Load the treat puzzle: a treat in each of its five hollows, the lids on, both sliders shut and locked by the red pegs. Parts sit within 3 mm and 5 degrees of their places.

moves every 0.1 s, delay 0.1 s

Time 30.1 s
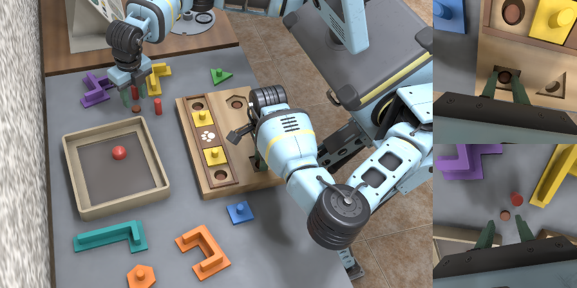C549 R441751508500600500572500570044e485703571 L525755454500600500476500597030e553705382

hold
R501506500
R501511500
R500513500
R500512500500500499493
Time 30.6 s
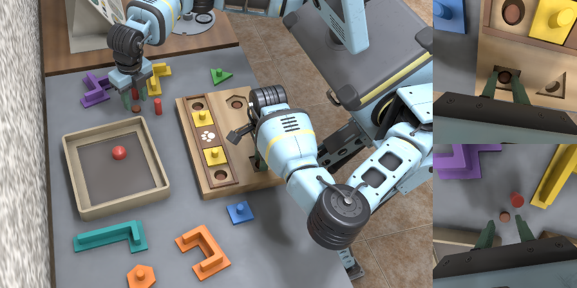C549 R441754508500600500572500570044e485704571 L525755454500600500476500597030e553705382

R500510500
R500507500
R500504500
hold
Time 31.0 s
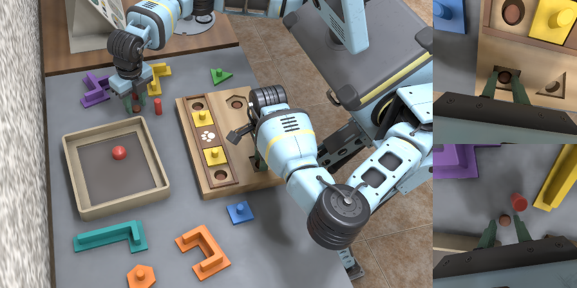C549 R441758508501600500572499570037e485706571 L525755454500600500476500597030e553705382

hold
R500500500500500501485
hold
hold
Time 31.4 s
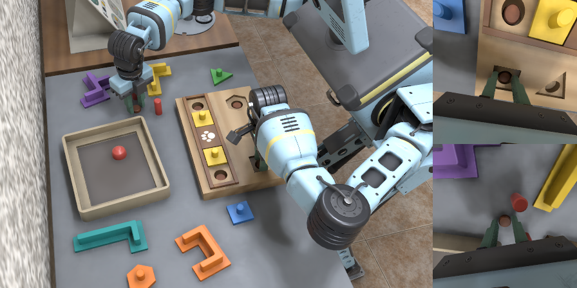C549 R441758508500600500572500570025e485706571 L525755454500600500476500597030e553705382

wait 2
R500500500500500499497
hold
R500500500500500500500
hold
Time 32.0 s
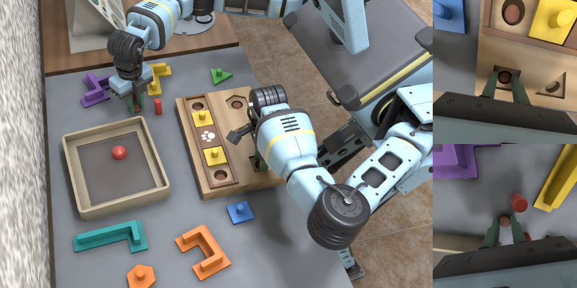C549 R441758508500600500572500570024e485706571 L525755454500600500476500597030e553705382

R500499500 L500498500
R500491500500499500500 L500490499
R502480499500497500500 L498480496500499500514
R510468497500492500500 L492475481500498500500
R519462494500486500500 L486475465500498500500
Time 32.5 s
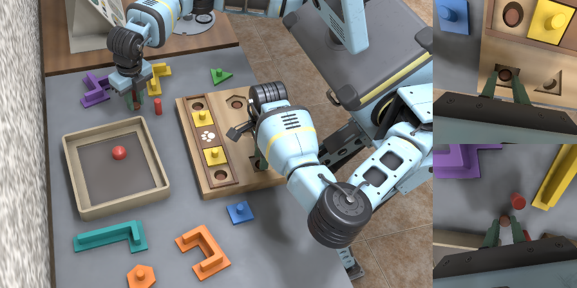C549 R441754508500600500570500571024e485704571 L525751453500600500475500597039e554702382

R530464489500484500500e504480504 L482483454500497500500e513496490
R539473487500484500500e504483506 L480493450499497500500e523500483
R544483486500484500500 L480502450500498500500e523504485
R546488485500484500500 L481508454500498500500
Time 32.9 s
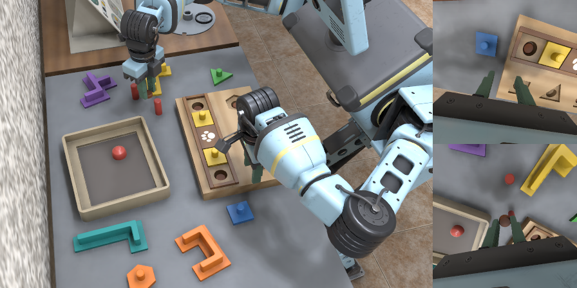C549 R454740504500600500553500585024e486697573 L517743435500600500471500596044e563701375

R548494484500484499500 L487513468500498500500
R548497484500484499500 L493513483
R548500484500484499500 L497508494499499500500
R548502484500484499500
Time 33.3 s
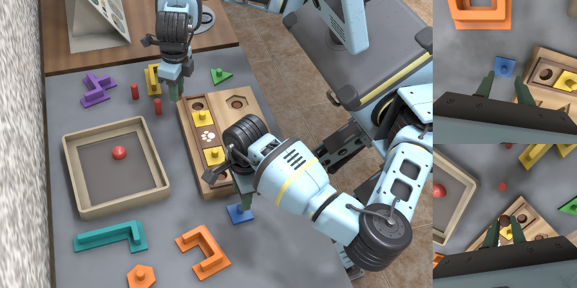C549 R474736497499600500530500595024e487694572 L511748420501600500469500595044e569705371

R549505484499484500500e500497487
R548507484499484500500e500498484 L500501500
R548509485500484499500e500499480
R547511484500484499500 L500500500
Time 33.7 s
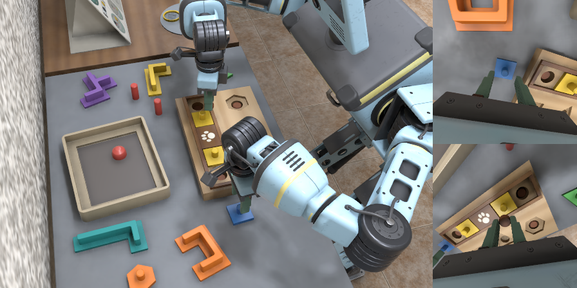C549 R495738490499600500506501600024e486694566 L511749420501600500468501595044e569705371

R545514485500484500500
R541515487500485500500
R529514491500489499500
R516512494500493499500
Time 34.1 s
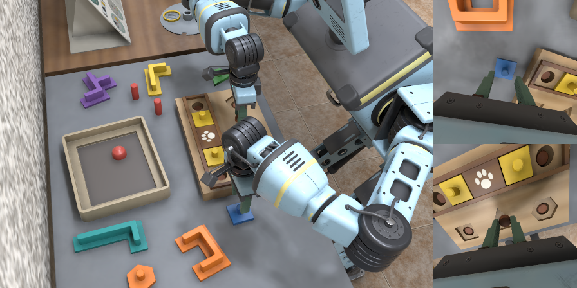C549 R515744484499600500482500598024e487695555 L511749420501600500468501595044e569705371

R507507498
R502502500
hold
hold
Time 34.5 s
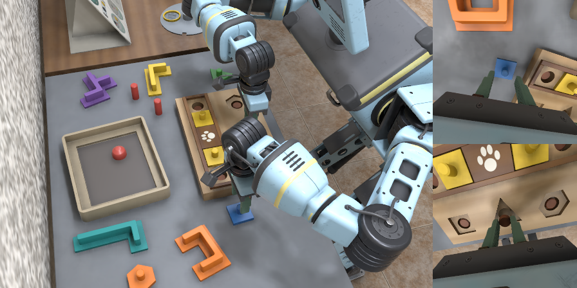C549 R519747482500600500476500597024e487697552 L511749420501600500468501595044e569705371

hold
R499504500
R499508500
R499510500
R499510500
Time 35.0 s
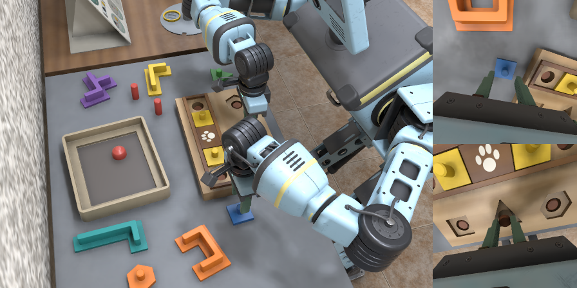C549 R519749482500600500476500597024e486698552 L511749420501600500468501595044e569705371

R500508500
R500506500
R500503500
R500501500500500500506
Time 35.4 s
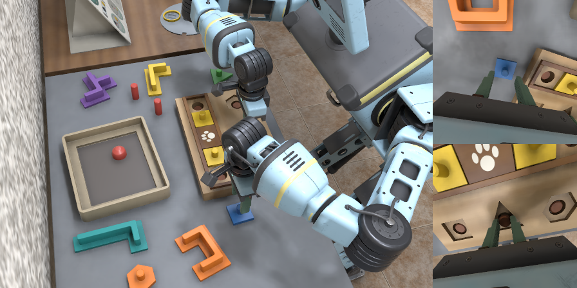C549 R519753482500600500476500597024e486700552 L511749420501600500468501595044e569705371

hold
hold
hold
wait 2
L500507500
